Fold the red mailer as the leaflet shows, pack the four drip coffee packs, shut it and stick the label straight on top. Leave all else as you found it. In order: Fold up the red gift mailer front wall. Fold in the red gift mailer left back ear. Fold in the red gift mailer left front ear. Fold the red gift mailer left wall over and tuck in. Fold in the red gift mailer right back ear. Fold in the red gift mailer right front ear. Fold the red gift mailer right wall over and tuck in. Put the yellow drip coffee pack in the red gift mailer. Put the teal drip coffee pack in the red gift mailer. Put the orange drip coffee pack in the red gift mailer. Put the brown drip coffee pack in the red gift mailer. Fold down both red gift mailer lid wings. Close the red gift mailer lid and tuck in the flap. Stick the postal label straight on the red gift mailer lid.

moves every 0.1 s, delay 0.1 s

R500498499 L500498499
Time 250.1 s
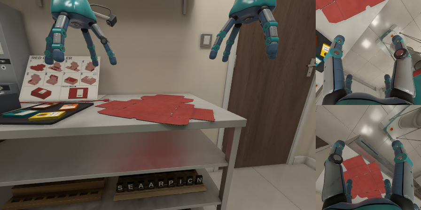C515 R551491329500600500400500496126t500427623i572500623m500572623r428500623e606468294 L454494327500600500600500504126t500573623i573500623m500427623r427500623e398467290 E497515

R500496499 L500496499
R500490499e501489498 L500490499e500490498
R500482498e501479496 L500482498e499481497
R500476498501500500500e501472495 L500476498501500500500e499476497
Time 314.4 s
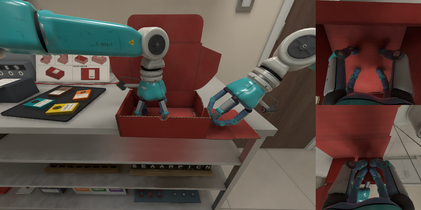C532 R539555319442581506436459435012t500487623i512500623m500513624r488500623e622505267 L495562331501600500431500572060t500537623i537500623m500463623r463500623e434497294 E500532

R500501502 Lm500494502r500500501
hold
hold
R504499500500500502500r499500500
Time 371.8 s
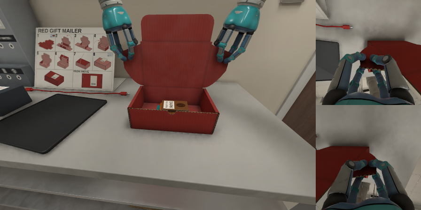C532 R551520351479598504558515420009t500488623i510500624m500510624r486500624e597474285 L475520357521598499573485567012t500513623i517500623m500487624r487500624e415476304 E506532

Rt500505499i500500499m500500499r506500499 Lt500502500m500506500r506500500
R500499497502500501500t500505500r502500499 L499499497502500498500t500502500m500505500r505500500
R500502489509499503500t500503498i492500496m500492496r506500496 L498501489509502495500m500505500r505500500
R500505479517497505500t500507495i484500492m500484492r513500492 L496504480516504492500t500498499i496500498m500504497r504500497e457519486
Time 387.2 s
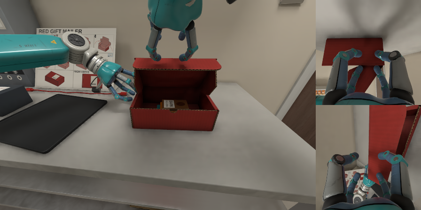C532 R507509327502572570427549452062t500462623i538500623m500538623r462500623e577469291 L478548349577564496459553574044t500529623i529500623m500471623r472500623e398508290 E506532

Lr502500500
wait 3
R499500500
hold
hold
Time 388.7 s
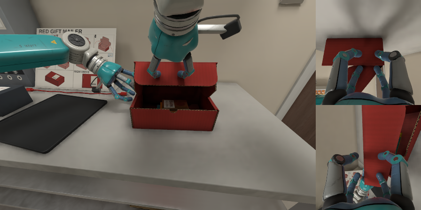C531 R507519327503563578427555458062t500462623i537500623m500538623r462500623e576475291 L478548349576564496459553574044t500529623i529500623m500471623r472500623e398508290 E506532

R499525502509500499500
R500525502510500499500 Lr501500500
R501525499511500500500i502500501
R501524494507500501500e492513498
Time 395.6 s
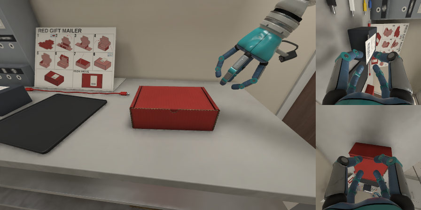C532 R549531333463591521432489428040t500473623i526500623m500527623r474500623e619480271 L349544321517532593435433535036t500524623i525500623m500475623r476500623e353461243 E506532

L501506516505499499500t500495500i495500500m500505500r506500500
Lt500495500i495500500m500505500r506500500
L500498499501500500500t500495500i495500500m500505500r506500500
Lt500495500i495500500m500505500r506500499
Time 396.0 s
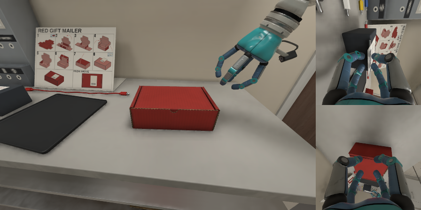C532 R549531333463591521432489428040t500473623i526500623m500527623r474500623e619480271 L350547328518524595433432530025t500518623i519500623m500480623r483500624e354468251 E506532

Lt500495500i495500500m500505500r506500499
Lt500495500i495500500m500505500r506500500
Lt500495500i495500500m500505500r505500500
Lt500495500i494500500m500505500r505500500
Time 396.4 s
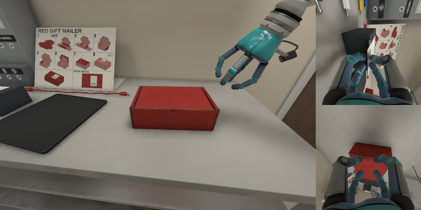C532 R549531333463591521432489428040t500473623i526500623m500527623r474500623e619480271 L350547329518524596433431529014t500512623i514500623m500485623r489500623e354468251 E506532

Lt500495500i494500500m500505500r501500500
Li494500500m500505500r500500499
Lt500501500i494500500m500506500
L500499499499500500500t500501499i498500499m500506500
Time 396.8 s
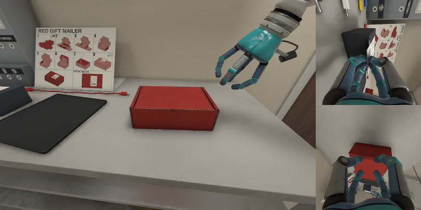C532 R549531333463591521432489428040t500473623i526500623m500527623r474500623e619480271 L350547329518524596433431529004t500508624i509500624m500490624r491500624e354468251 E506532

L499494497498500501500t500499499i497500498m500505499r501500499
L499488494496500501500t500492496i490500494m500509494r509500496
L499480490495500501500t500487494i483500490m500515490r515500492
L498473486494500501500i482500489m500515489r515500491
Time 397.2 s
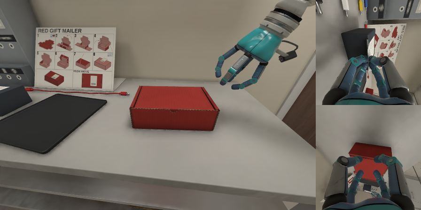C532 R549531333463591521432489428040t500473623i526500623m500527623r474500623e619480271 L350545328517527595434432532002t500508623i508500624m500493624r491500623e354464248 E506532

L498469486494500501500i484500491m500514491r513500493
L499469487494500501500r512500493
L499470488494500501500
L499472489495500500500i484500490
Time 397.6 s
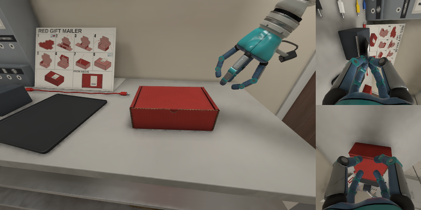C532 R549531333463591521432489428040t500473623i526500623m500527623r474500623e619480271 L349533322517536592435434538000t500507623i507500624m500493623r493500622e353453234 E506532

L499482493497500500500
hold
hold
hold
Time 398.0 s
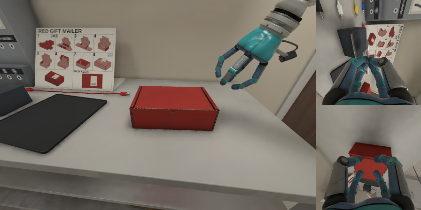C532 R549531333463591521432489428040t500473623i526500623m500527623r474500623e619480271 L348525319516541590436435541000t500507623i506500624m500493623r493500622e354449225 E506532

hold
hold
hold
L500498499
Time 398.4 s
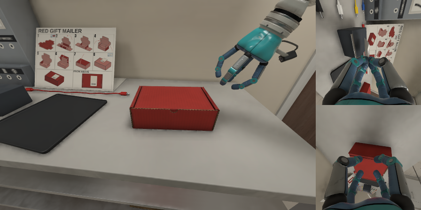C532 R549531333463591521432489428040t500473623i526500623m500527623r474500623e619480271 L348525319516541590436435541000t500507623i506500624m500493623r493500622e354449226 E506532

hold
hold
hold
L516495501495508501500
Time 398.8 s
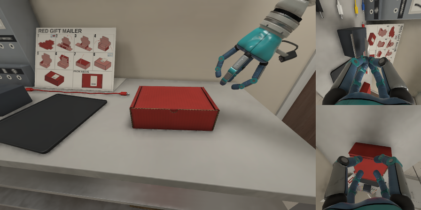C532 R549531333463591521432489428040t500473623i526500623m500527623r474500623e619480271 L348525319516541590436435541000t500507623i506500624m500493623r493500622e354449225 E506532

L532490502489515503500t500491495i483500490r511500494
L537488502487516504500
L537488503487516504500
L538489504487517505500
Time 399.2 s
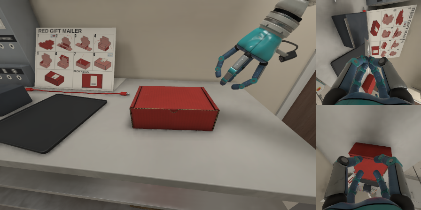C532 R549531333463591521432489428040t500473623i526500623m500527623r474500623e619480271 L360522320529552580447439559000t500507623i506500624m500493623r493500622e355446224 E506532

L540490504487517506500
L543489504487517506500
L546488504487517507500
L550488506488518509500
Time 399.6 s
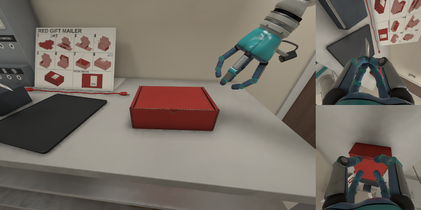C532 R549531333463591521432489428040t500473623i526500623m500527623r474500623e619480271 L378519321542569559470450581000t500507623i506500624m500493623r493500622e357442229 E506532

L553489508489517509500
L557489511489516510500i483500489
L560489514491514510500e494559548
L561490516494510509500e505552556
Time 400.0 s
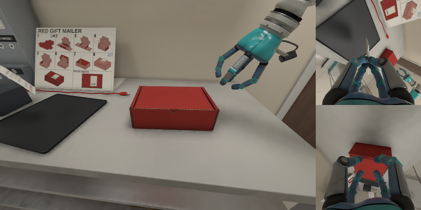C532 R549531333463591521432489428040t500473623i526500623m500527623r474500623e619480271 L402515324544583533499464593000t500507623i506500624m500493623r493500622e354453240 E506532

L564492515496507508500e517539560
L566495513497503506500
L565498511
L564500510500496500500
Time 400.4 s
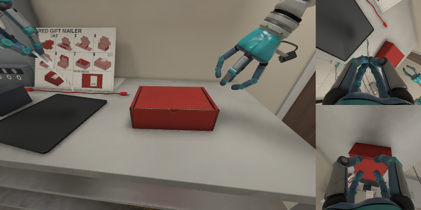C532 R549532333463591521432489428040t500473623i526500623m500527623r474500623e619480271 L430512330537590522513471595000t500507623i506500624m500493623r493500622e361472266 E506532

L565501509502493499500
L566503508504490497500
L565505507505486495500i482500488r510501495
L565506504507483494500t500490494i480500486m500515490r512501493
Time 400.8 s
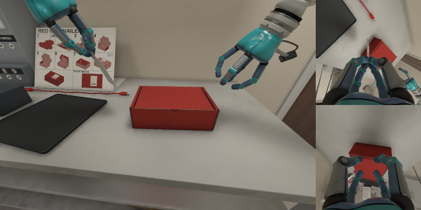C532 R549531333463591521432489428040t500473623i526500623m500527623r474500623e619480271 L458513335536589528504469595000t500507623i506500624m500493623r493500622e377479285 E506532

L565507501509481494500t500488493i479500485m500517489r514501492
L563509497511479493500t500487492i477500483m500519487r516501490
L561510494512477493500t500488493i479501485m500517489r514501492
L555509491513476494500t500487492i477501483m500519487r515501491
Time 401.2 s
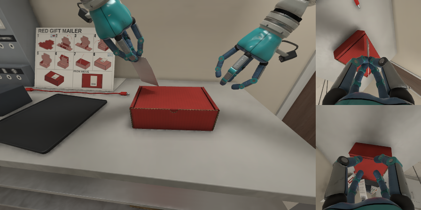C532 R549531333463591521432489428040t500473623i526500623m500527623r474500623e619480271 L487517336533581548475458587000t500506623i506500623m500494623r493500622e399487298 E506532

L550509488514475494500t500489493i479501485m500517489r513501492
L546509487515475495500t500487492i477501483m500519487r515501491e568504505
L540509487515477496500t500492495i482501488m500513492r510501495e566489502
L525505492510486497500i482501488r509501495e542488500
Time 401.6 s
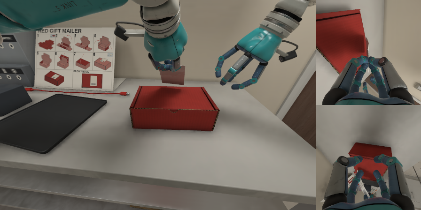C532 R549531333463591521432489428040t500473623i526500623m500527623r474500623e619480271 L509522332516567572443447562000t500506623i506500623m500494623r493500622e429493302 E506532

Li482501488r510501495
L499499499500499500500t500491495i482501488r510501494
hold
L501499499500500500500
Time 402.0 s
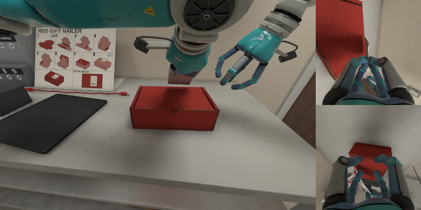C532 R549532333463591521432489428040t500473623i526500623m500527623r474500623e620480271 L515523331508560580434443549000t500507623i506500623m500493623r493500623e441490302 E506532

R499498500 Li482501488r510501495
R487496503497500496500 L499505498e501499500
R475494507494501491500 L500512497e501494501
R468493510494501488500 L499514495501500499500e503493501
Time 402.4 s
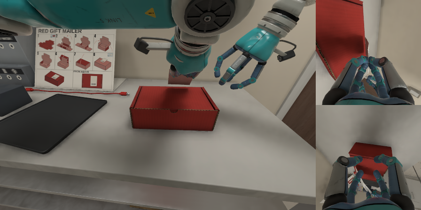C532 R547531334465592519432489428040t500473623i526500623m500527623r474500623e617479273 L516525330508560580434443549000t500507623i506500623m500493623r493500623e440490302 E506532

R468493510494501488500 L499513492e504493501
R469493509494502489500 L500514490502500500500e504499500
R468494509494502489500 L500514491503500500500
R468500508495501490500 L499514492503500500500
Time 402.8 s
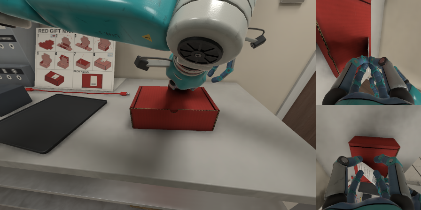C532 R534529338482598510429494430040t500473623i526500623m500527623r474500623e597474285 L516531328508558581434443548000t500507623i506500623m500493623r493500623e442487303 E506532

R470507507495501491500 L499514493502500500500
R473513506496501492500 L500515494502500500500
R475518505496501492500 L500514495502500500500i482501488r510501495
R484522502 L500509497i481501488r510501495
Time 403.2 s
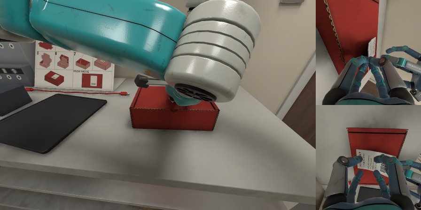C532 R521532342496600502427498432040t500473623i526500623m500527623r474500623e575474291 L515538325508555583434441546000t500507623i506500623m500493623r493500623e444492301 E506532

R494525499 Li481501488r510501495
R501522498 Li482501487r510501494
R501515499 L500498499i481501487r510501494
R499507499 Li481501487r510501494
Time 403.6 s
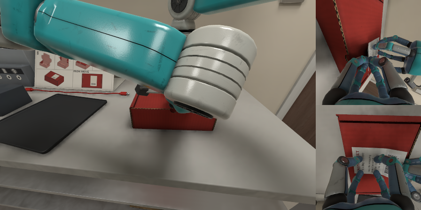C532 R517543342500600500427500432040t500473623i526500623m500527623r474500623e567479291 L515541324508555583434441546000t500507623i506500623m500493623r493500623e444494301 E506532

Lt500490494i480501485m500515490r512501493
Ri501500500m500501500 Lt500489494i478501484m500517489r514501492
Lt500487493i476501482m500519487r515501491
Ri501500501r498500501 Li476501482r515501491
Lt500488493i476501482r515501491
Ri501500501m500501501 Lt500490494i480501486m500515490r512501493
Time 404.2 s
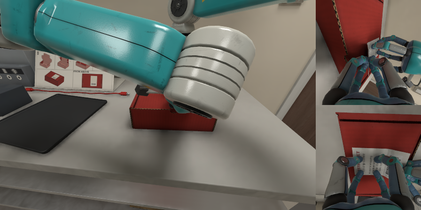C532 R517543343500600501427500432039t500473623i526500623m500526623r474500623e567480291 L515541324508555583434441546000t500506623i506500623m500494623r493500623e444494301 E506532

Lt500496498i492500496m500506497r505500498
Rr497500501 L500497498t500501500i501500500m500499500r499500500
Ri502500501m500502501 Lt500502500i502500500m500498500r498500500
L499497498t500503499i503500499m500497499r497500499
Rr497500501 L499497498t500504499i504500499m500497499r496500499
Rr497500502 L499497498499500500500t500511499i513500499m500489499r489500500
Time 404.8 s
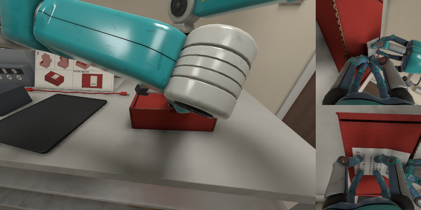C532 R517543343500600500427500432039t500474623i526500623m500526623r474500623e566480291 L515541324508555583434441546005t500509623i509500623m500490623r490500623e444494301 E506532

Rr497500502 Lt500511500i515500499m500486500
Ri502500501 L499496497i516500499m500486500
Rm500501501r496500502 L499496493499500500500i513500499m500492500
R503505500500500499500 L499496489i510500500m500499501
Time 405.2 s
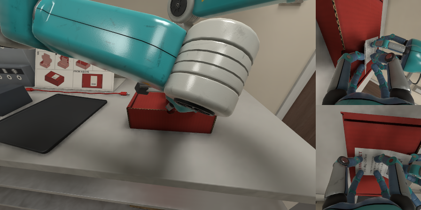C532 R516543342499600500427500432041t500474623i527500623m500528623r475500623e566480291 L515540323509555583434441546029t500520623i521500622m500478623r481500623e444494301 E506532

Rm500499501 L498497486m500502500
Rr495500501 L499496485498500501500i502500499r499500500
Rm500497500 L500497489i498500499m500502500
L500497493i496500499
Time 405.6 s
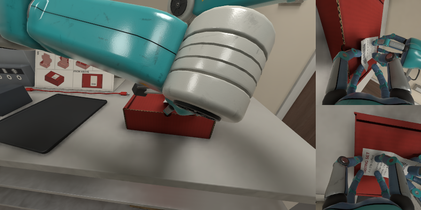C532 R516543342499600500427499431043t500473623i528500624m500530624r474500623e567480291 L515539319509557582434442547029t500521623i529500623m500478623r480500623e444494301 E506532

Rm500496500r495500501 Li494500499
Ri499500500 Li493500499
Rm500495500 Li492500498
R502507500 Li495500499
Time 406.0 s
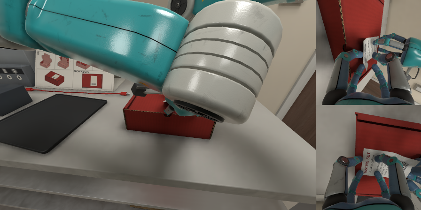C532 R516543342499600500427499432043t500473623i528500623m500529624r473500623e566480291 L515539318509557582434442548028t500521623i524500623m500479623r479500623e444494301 E506532

R502509501m500494499 Li497500500
R502510501i499500500 Li499500501
R502512500m500493499
Ri498500500 L500500500496500500500
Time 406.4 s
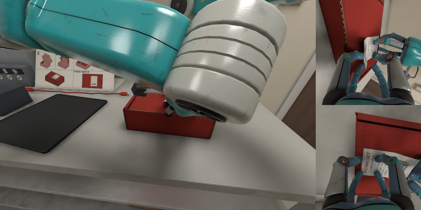C531 R516543343499600500427500432041t500473623i528500623m500528623r472500623e566480291 L515539318508557582434442548028t500521623i521500623m500479623r479500623e445494301 E506532

Rm500494500r497500502 L500499499493500501500
L500498498491500501500
L500498498491500501500
Ri497500501r498500502 L499498497491499501500
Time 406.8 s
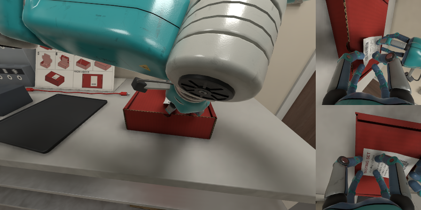C531 R516543343500600501427500432038t500473623i528500623m500525623r472500623e566480291 L515539317508565575435446554028t500521623i521500623m500479623r479500623e444494301 E506532

Rm500498500 L499498496491500502500
L499498495491500502500e499496501
Rm500499500 L499497495491500501500
Ri496500500 L500498498494500501500
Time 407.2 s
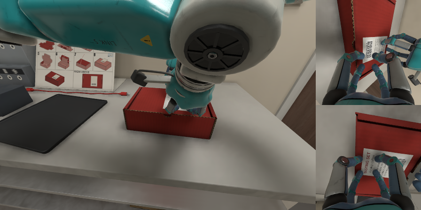C531 R516544343500600501427500432037t500473623i528500623m500524623r472500623e566480291 L515538314506575566436452560028t500521623i521500623m500479623r479500623e443493302 E506532

Rm500501500 L500499500
Rr499500502
Rm500502501
Rm500503501
Ri495500501 L500500501
Rm500504501 L500500502
Ri495500500r499500502 L500501502
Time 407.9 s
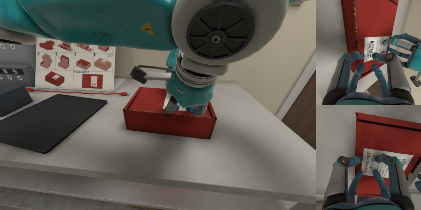C531 R516544343500600501427500432037t500473623i528500623m500524623r473500623e566480291 L514538314506577563436454562028t500521623i521500623m500479623r479500623e443493302 E506532

Ri495500500m500504501
L500500502
Rm500504501
Rr500500502
L495496498500500499500
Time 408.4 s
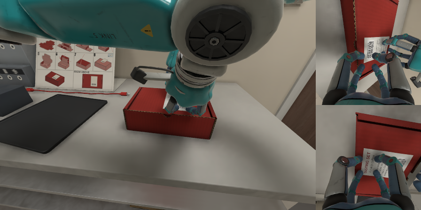C531 R516544343500600501427500432039t500473623i527500623m500526623r473500623e566480291 L514539314505577563436454562028t500521623i521500623m500479623r479500623e443493302 E506532

L483486489500502498500
R503508500r500500501 L471480486500504496500
R503497500 L461482494501506494500
R501488496499502499500 L455486502501508493500
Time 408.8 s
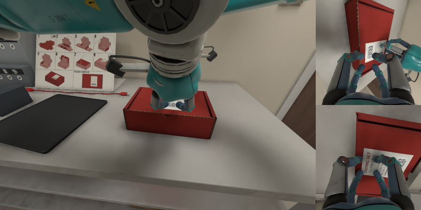C532 R516543343499600501427500431041t500473623i524500623m500527624r473500624e566480291 L505532310512577563437457564028t500521623i521500623m500479623r479500623e435492303 E506532

R497485487500505500500i501500500m500500499 L454487504501508492500e429489494
R495488477500508500500i503500500m500498499r501500499 L454487506499507492500e427485486
R495493474500508500500i504500500 L456488511496506493500e428483478
R495499474500505500500 L456489516494506494500e430480470
